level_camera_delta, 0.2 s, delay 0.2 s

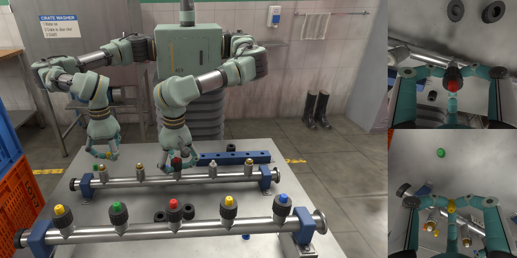R -278 462 646, 0 100 0, 98 0 21, 14, tips 0 -17 133, 12 7 133, -13 7 133. L -57 462 588, 0 100 0, -62 0 -78, 29, tips 0 24 132, 19 -12 132, -19 -10 132. Base. Camera 549, -1 49 87, 100 1 0

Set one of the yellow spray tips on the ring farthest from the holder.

R500448432500500500486t500508495i489494492m511494492 L500500499500629500485t500494497i490506494m511506494 B500500500
